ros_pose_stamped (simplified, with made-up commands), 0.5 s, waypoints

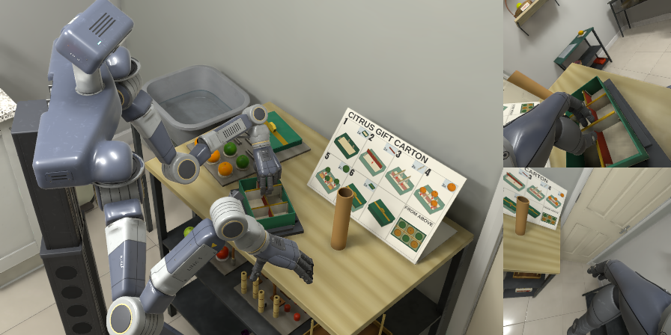R 422 -408 1241, 0 0 -100, 100 0 0, 96, tips 15 -12 123, 21 106 124, 4 106 125, -13 107 122, -28 104 102. L 487 169 969, 2 -7 -100, -18 98 -8, 15, tips 16 -31 124, 24 -61 126, 6 -61 125, -10 -41 63, -21 -38 57. Base. Camera 215 -1300 2335, 12 75 -65, 99 -15 0
right_pose: {position: {x: 0.4222, y: -0.4083, z: 1.2410}, orientation: {x: -0.707, y: -0.707, z: 0.000, w: 0.002}}
right_gripper: {position: 0.0960}
right_thumb: {thumb_x: 0.0149, thumb_y: -0.0120, thumb_z: 0.1231}
right_index: {index_x: 0.0211, index_y: 0.1056, index_z: 0.1242}
right_middle: {middle_x: 0.0039, middle_y: 0.1063, middle_z: 0.1253}
right_ring: {ring_x: -0.0125, ring_y: 0.1067, ring_z: 0.1216}
right_little: {little_x: -0.0281, little_y: 0.1043, little_z: 0.1022}
left_pose: {position: {x: 0.4871, y: 0.1685, z: 0.9687}, orientation: {x: -0.091, y: 0.995, z: -0.038, w: 0.006}}
left_gripper: {position: 0.0148}
left_thumb: {thumb_x: 0.0156, thumb_y: -0.0308, thumb_z: 0.1241}
left_index: {index_x: 0.0241, index_y: -0.0605, index_z: 0.1255}
left_middle: {middle_x: 0.0060, middle_y: -0.0606, middle_z: 0.1249}
left_ring: {ring_x: -0.0099, ring_y: -0.0405, ring_z: 0.0629}
left_little: {little_x: -0.0213, little_y: -0.0383, little_z: 0.0573}
base: {forward: 0.0000, left: 0.0000, turn_left: 0.000}

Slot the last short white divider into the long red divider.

right_pose: {position: {x: 0.4224, y: -0.4083, z: 1.2410}, orientation: {x: -0.707, y: -0.707, z: 0.000, w: 0.001}}
left_pose: {position: {x: 0.4872, y: 0.1688, z: 0.9903}, orientation: {x: -0.065, y: 0.998, z: 0.002, w: 0.000}}
left_gripper: {position: 0.0132}
left_thumb: {thumb_x: 0.0145, thumb_y: -0.0328, thumb_z: 0.1245}
left_index: {index_x: 0.0241, index_y: -0.0606, index_z: 0.1255}
left_middle: {middle_x: 0.0059, middle_y: -0.0608, middle_z: 0.1249}
left_ring: {ring_x: -0.0099, ring_y: -0.0406, ring_z: 0.0654}
left_little: {little_x: -0.0209, little_y: -0.0395, little_z: 0.0597}
base: {forward: -0.0002, left: 0.0000, turn_left: 0.000}
